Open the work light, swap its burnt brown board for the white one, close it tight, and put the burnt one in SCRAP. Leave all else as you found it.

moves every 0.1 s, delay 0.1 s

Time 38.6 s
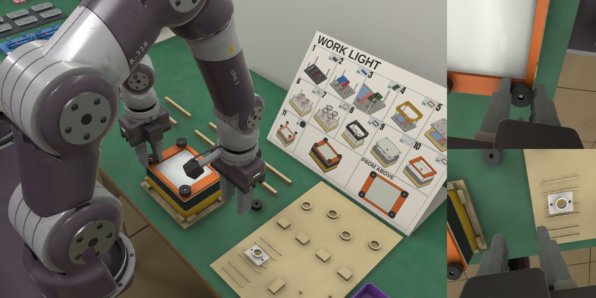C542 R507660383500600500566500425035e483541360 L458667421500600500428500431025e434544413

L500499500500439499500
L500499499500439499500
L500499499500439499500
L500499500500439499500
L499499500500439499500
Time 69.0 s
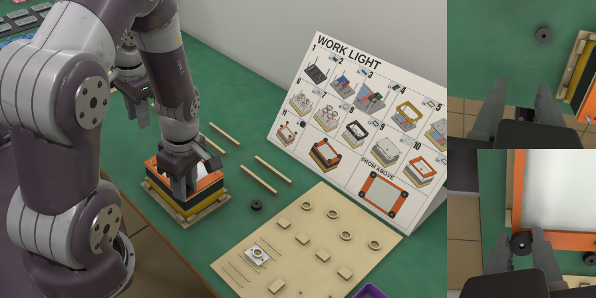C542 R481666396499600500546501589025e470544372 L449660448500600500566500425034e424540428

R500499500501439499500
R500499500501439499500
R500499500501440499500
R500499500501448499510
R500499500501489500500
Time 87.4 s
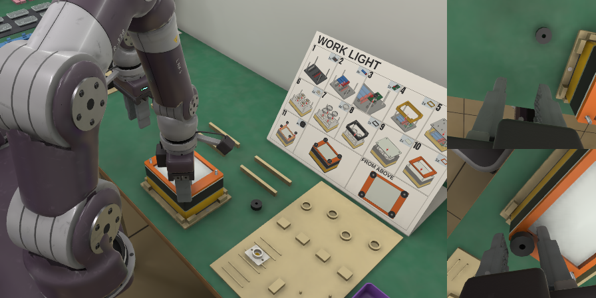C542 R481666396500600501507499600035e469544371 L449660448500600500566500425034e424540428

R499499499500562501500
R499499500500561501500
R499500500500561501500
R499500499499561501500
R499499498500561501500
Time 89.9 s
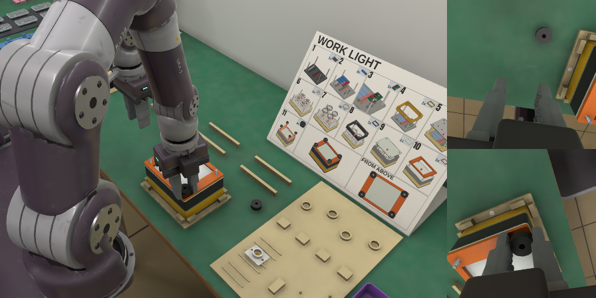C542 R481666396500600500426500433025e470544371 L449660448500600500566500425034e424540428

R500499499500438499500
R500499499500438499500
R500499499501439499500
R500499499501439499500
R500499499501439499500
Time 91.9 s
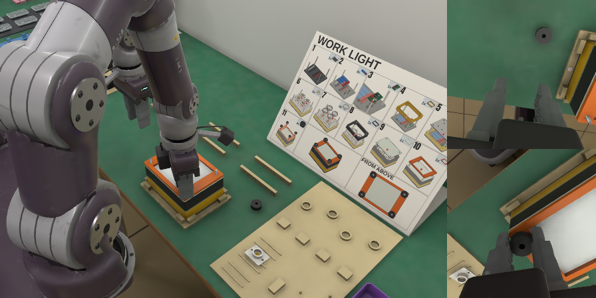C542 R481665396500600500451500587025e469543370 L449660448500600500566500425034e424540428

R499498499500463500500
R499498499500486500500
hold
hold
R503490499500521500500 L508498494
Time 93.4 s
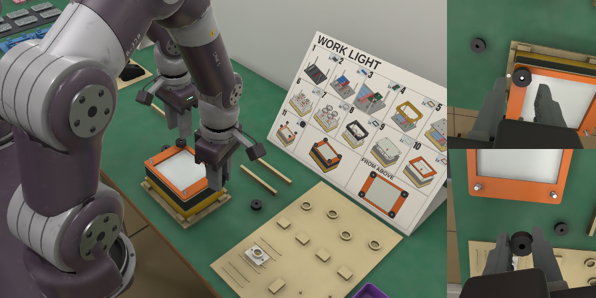C542 R501659396499600500568500574025e480543366 L474657435500600500566500425034e436543419

R520507500500551500500
R516513499500551500500
R513519499500551500500
R508527500500551500500
R504533500500551500500
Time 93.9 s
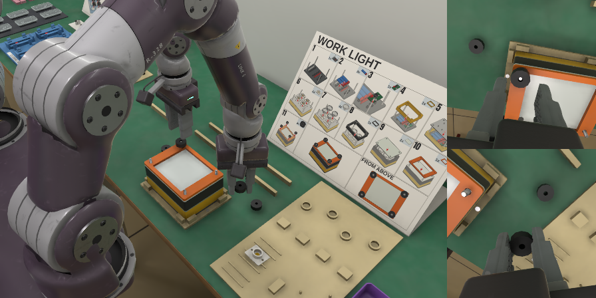C542 R510665396499600500600501498025e486548369 L474657435500600500566500425034e436543419

R501537500500551500500
R499537499500548500500
R498531500501530499500
R498522500501511499500
R499512499
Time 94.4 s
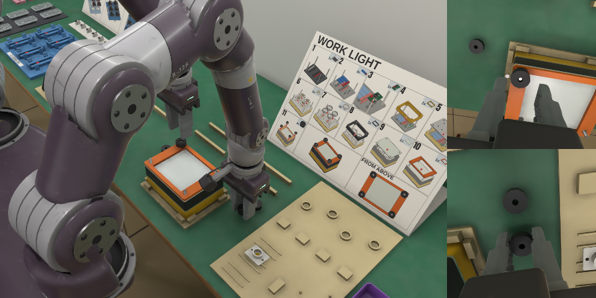C542 R511683396500600500567500426025e493562376 L474657435500600500566500425034e436543419

R499504499500500500510
hold
hold
hold
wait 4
L499499500
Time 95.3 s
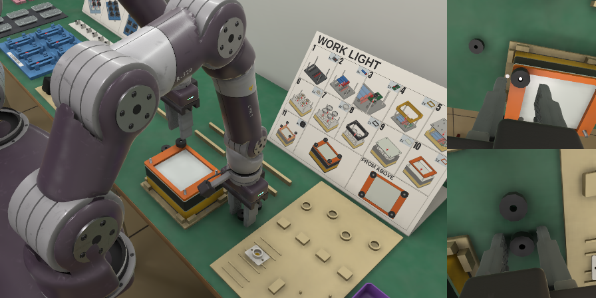C542 R511687396500600500566500425035e494564377 L474657435500600500566500425034e436543419

L498499500
hold
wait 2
R499489499 L500502499500518500500
R499477498 L499505499500537500500
R497465492 L499506499500545500500
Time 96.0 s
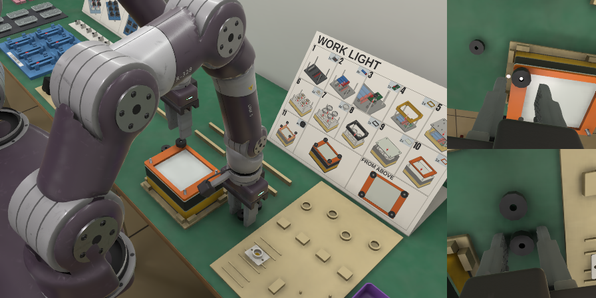C542 R511685396500600500566500425035e493563377 L474657435500600500559500419034e436543419

R494459485 L499506500501545500500
R491458477 L499506500501545500500
R490461473 L498506499500545500500
R491469476 L498506499500545500500
R493479483 L499506500500545499500
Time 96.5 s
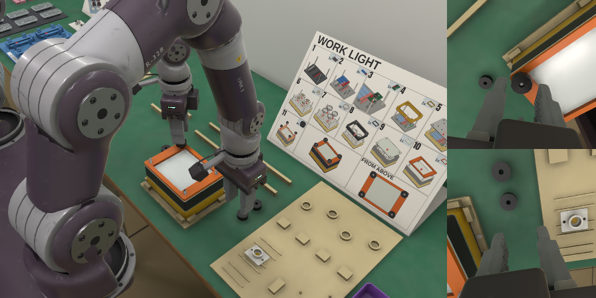C542 R508665388501600501566500425035e485546365 L474661435500600500480500402034e438546420

R496489491 L499506500500545500500
L499506500501545500500
L500508500501545500500
R499499499 L499509499500545499500
L499507499500544500500
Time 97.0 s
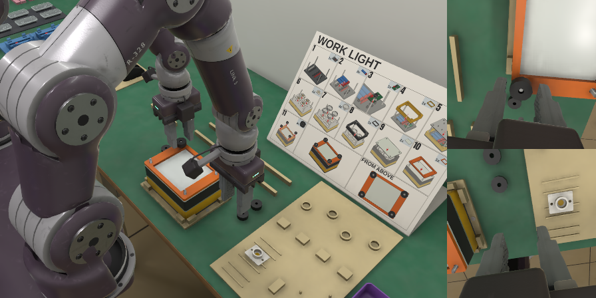C542 R506660383500600500566500425035e482541360 L474665435500600500410500455034e441549421

L499503500501541500482
L499500500500527500500
hold
hold
hold
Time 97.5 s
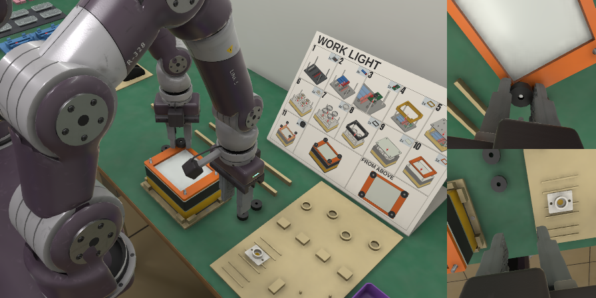C542 R506660383500600500566500425035e482541360 L474667435500600500400500502025e441549421

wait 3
R499499500
hold
hold
R499499500 L499499499500475499500
L499499499500451499500
L499499500500440500500
L499499500500439500500
L499499499500439500500
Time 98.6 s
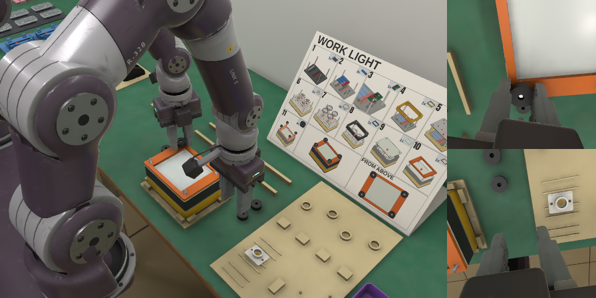C542 R506660383500600500566500425035e482541360 L474667435500600500421500439025e441549421

R499499500 L499499499499439500500
L499499499499439499500
L499499499500439499500
L499499500500439500500
L499499500499439500500
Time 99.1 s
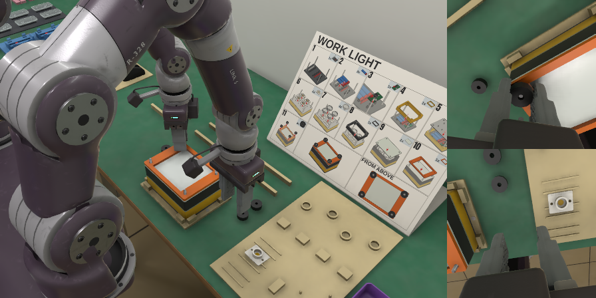C542 R506660383500600500566500425035e482541360 L474667435500600500509500400025e441549421

L499499500499439500500
L499499499499439500500
L499499499499439499500
L499499499500439499500
L499499499500439499500
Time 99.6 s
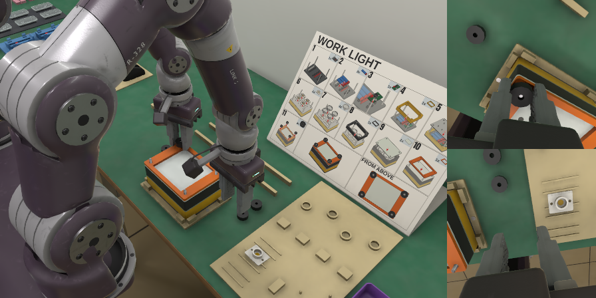C542 R506660383500600500566500425035e482541360 L474667435500600500593500464025e441549421

L499499500500439499500
L499499500500439499500
L499499500500439499500
L499499499500439499500
L499499499500439499500
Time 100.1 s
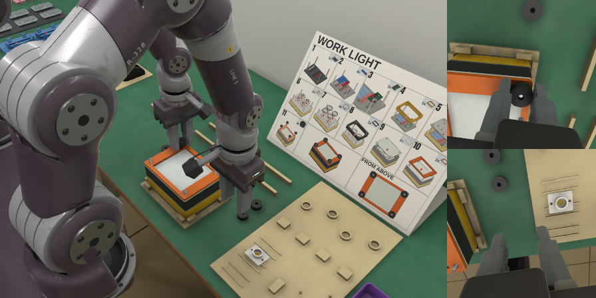C542 R506660383500600500566500425035e482541360 L474667435499600500573501568025e441549421

L499499499500439499500
L499499499500447499510
L499499499500489499500
L499499500501534500500
L499499500501557500500
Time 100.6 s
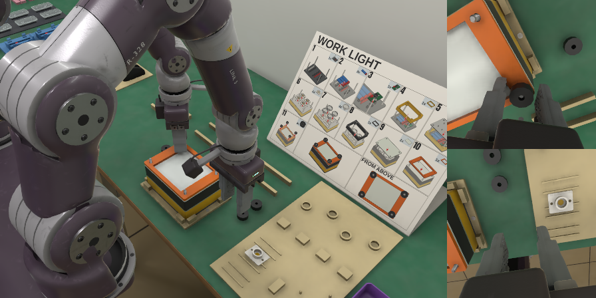C542 R506660383500600500566500425035e482541360 L474667435500600500499500600035e441549421

L500499500500562500500
L499499500500562500500
L499499500500561500500
L499499499500561500500
L499499499500561500500
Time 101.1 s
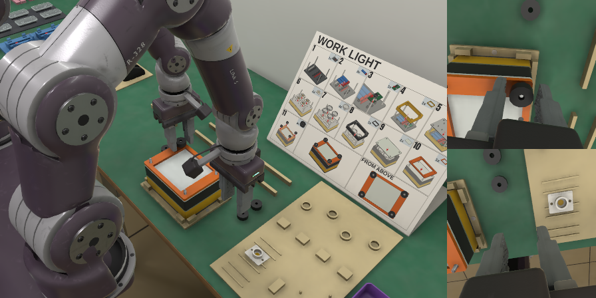C542 R506660383500600500566500425035e482541360 L474667435500600500593500537035e441549421

L499500500500562500500
L499500500500562500500
L499499500501561500500
L499499500501561500500
L499499499500561500500
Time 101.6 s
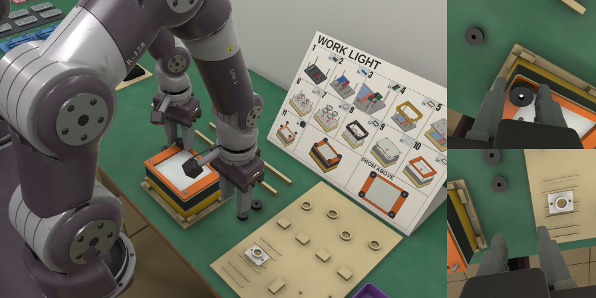C542 R506660383500600500566500425035e482541360 L474667435500600500581500441035e441549421

L499500499500561500500
L499499500501561500500
L499499500501562500500
L499499499501562500500
L499500499501561500500
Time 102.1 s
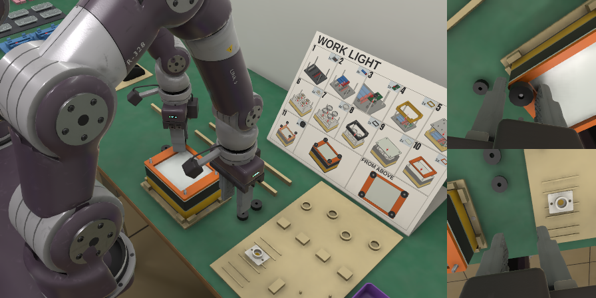C542 R506660383500600500566500425035e482541360 L474667435500600500482500402035e440549421

L499499500500561501500
L499499500500561501500
L500499500500562500500
L499500499501562499500
L499499500501561499500
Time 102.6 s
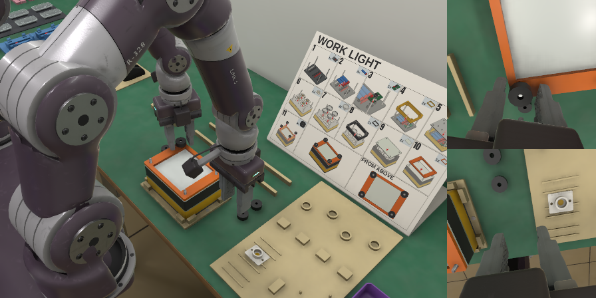C542 R506660383500600500566500425035e482541360 L474667435500600500403500474035e441549421

L499499500500561500500
L499499500500561500500
L499500499501553500481
L499499499501512500500
L499499500500467500500
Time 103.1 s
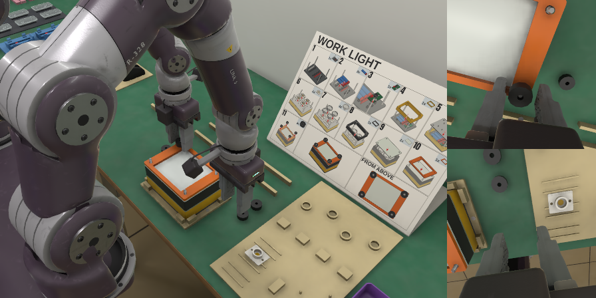C542 R506660383500600500566500425035e482541360 L474667435500600500431500573033e441549421

L499499500499443500500
L499499500499438500500
L499499500500438499500
L499499500500438499500
L499499500500438500500
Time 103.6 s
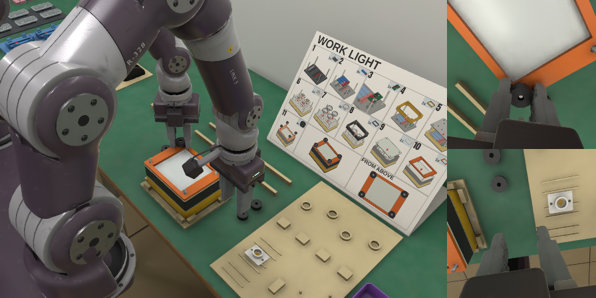C542 R506660383500600500566500425035e482541360 L474667435500600500400500494025e441549421

L499499500500438500500
L499499500500439499500
L499499500500439499500
L498499500500438499500
L498499499500438499500
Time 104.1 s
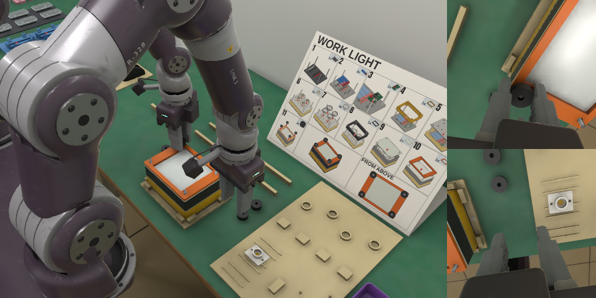C542 R506660383500600500566500425035e482541360 L474667435500600500462500407025e441549421

L498499499500439500500
L498499499499439500500
L498499499499439500500
L498499499499439499500
L498499499499439499500
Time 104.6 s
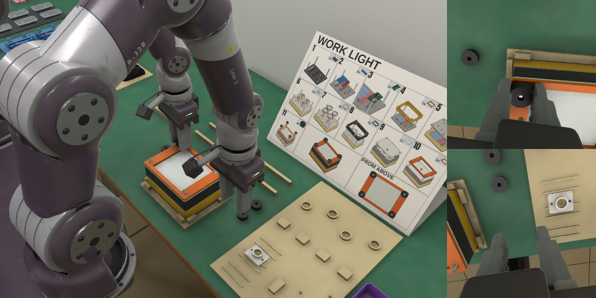C542 R506660383500600500566500425035e482541360 L474667435500600500567500426025e441549421

L499499499499438499500
L499499499499438500500
L499499499499439499500
L499499499500439499500
L499499499500438499500
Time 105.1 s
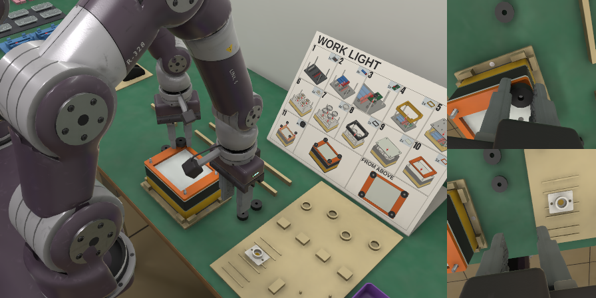C542 R506660383500600500566500425035e482541360 L474667435500600500596500528025e441549421

L499499499500438499500
L499499499500439499500
L499499499500439499500
L499499499500443499500
L500499499500463500500
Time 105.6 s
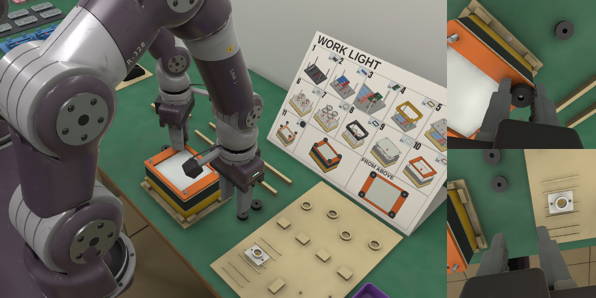C542 R506660383500600500566500425035e482541360 L474667435500600500505500600025e440549421

L500499499500486500500
hold
hold
L499499499500525500510
L499499499500550500500
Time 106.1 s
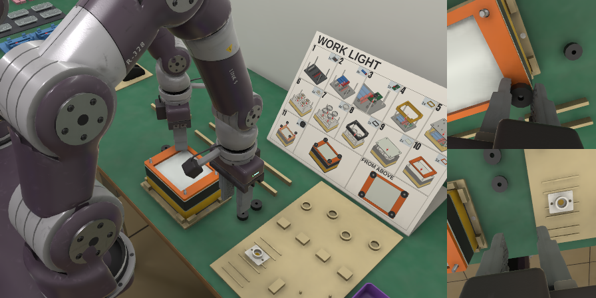C542 R506660383500600500566500425035e482541360 L474667435500600500483500599025e440549421

L499499500500561500500
L499499500500561500500
L499499500500561500500
L499499500500562500500
L500499500500562500500
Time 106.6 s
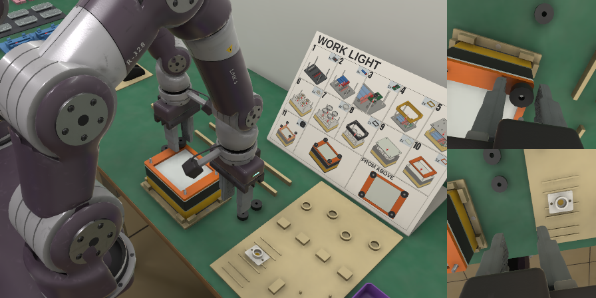C542 R506660383500600500566500425035e482541360 L474666435500600500575500566035e440549421

L500499499500561500500
L499499499500561500500
L499500500500561500500
L499500500500562500500
L499499500500562500500
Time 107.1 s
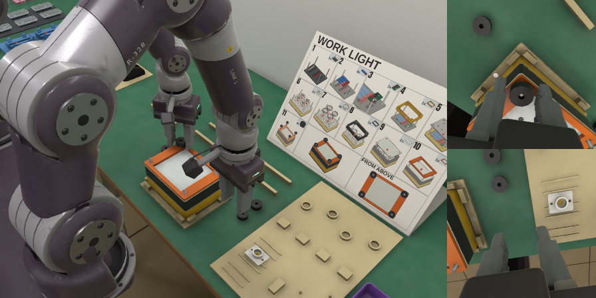C542 R506660383500600500566500425035e482541360 L474666435500600500592500461035e440549421

L499499499501561500500
L499499499501561500500
L499499500500561500500
L499499500500561500500
L499499500501561500500
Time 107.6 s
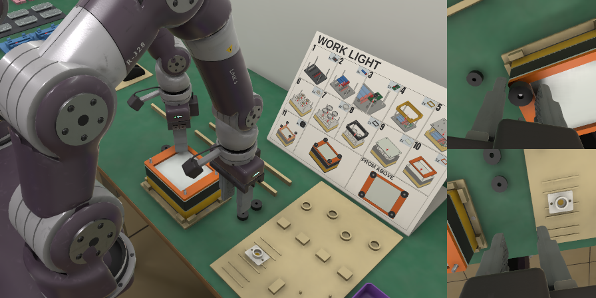C542 R506660383500600500566500425035e482541360 L474666435500600500504500400035e440549421

L499499499501562500500
L499499499500562500500
L500499500500561500500
L500499500501561500500
L499500500501561500500
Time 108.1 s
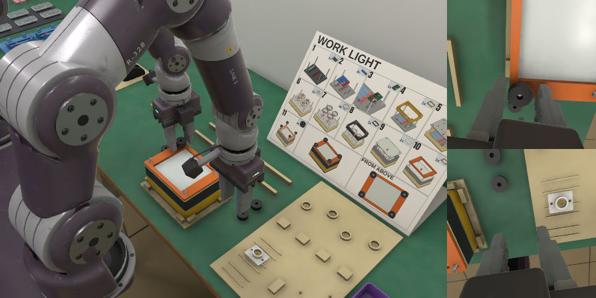C542 R506660383500600500566500425035e482541360 L474666435500600500412500453035e440549421

L499500499500561500500
L499499500500561500500
L499499500501562500500
L499499500501554500481
L499499499500511500500
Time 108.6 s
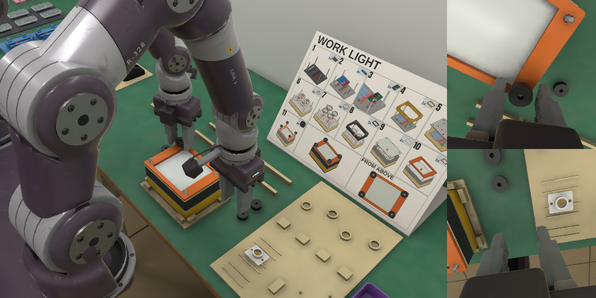C542 R506660383500600500566500425035e482541360 L474666435500600500426500567035e440549421

L499499499499466499500
L499499500499443499500
L499499500500438500500
L499499500500438500500
L499499500499438499500
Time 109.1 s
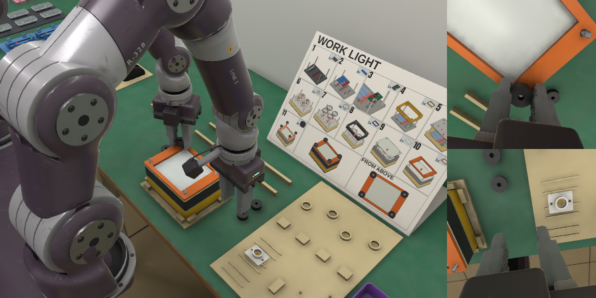C542 R506660383500600500566500425035e482541360 L474666435500600500400500505025e440549421

L499499500499439499500
L499499500500439500500
L499499500500439500500
L499499499500438500500
L499499499500438500500
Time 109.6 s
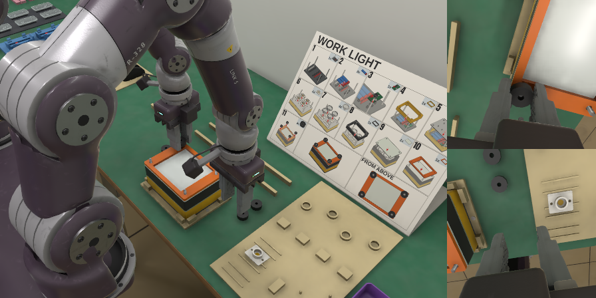C542 R506660383500600500566500425035e482541360 L474666435500600500443500418025e440549421

L499499499500439499500
L498499499500439499500
L498499499499439499500
L499499499499438500500
L499499499499438500500
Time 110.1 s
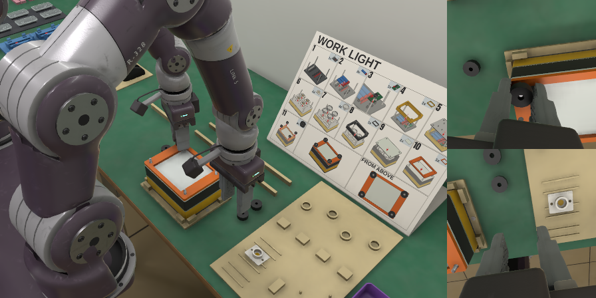C542 R506660383500600500566500425035e482541360 L474666435500600500549500413025e440549421

L499499499499439499500
L499499499499439499500
L499499499499438499500
L499499499499438499500
L499499499500439499500
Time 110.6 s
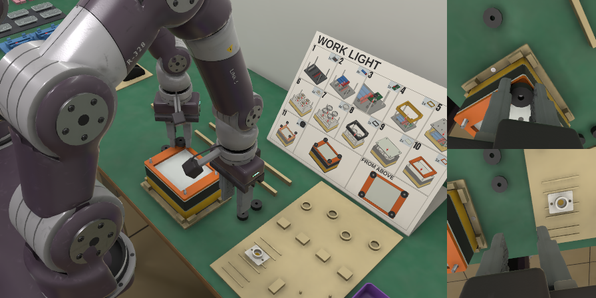C542 R506660383500600500566500425035e482541360 L474666435499600500600501507025e440549421

L499499499500439499500
L499499499500439499500
L499499499500438499500
L499499499500438499500
L499499499500447499510
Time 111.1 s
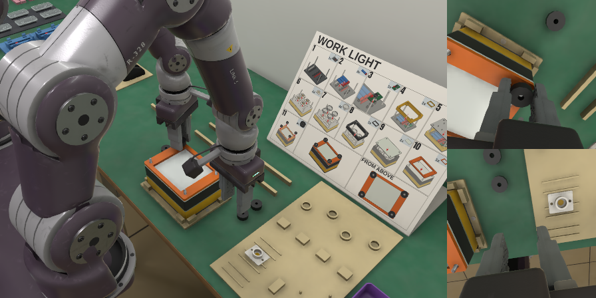C542 R506660383500600500566500425035e482541360 L474666435499600500537500593025e440549421

L499499499500489500509
L499499499500534500500
L500499500500557499500
L500499500500561499500
L499499500501561500500
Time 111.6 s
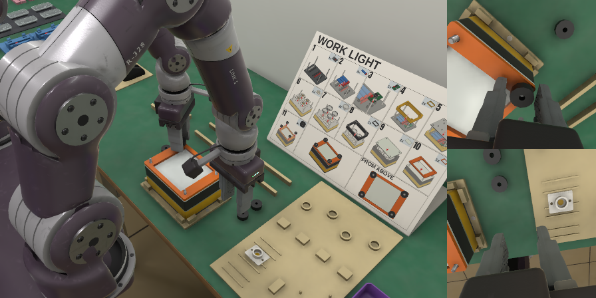C542 R506660383500600500566500425035e482541360 L474666435500600500539500592034e440549421

L499499500501562500500
L499500500500562500500
L499500500500561500500
L499499499500561500500
L499499499501561500500
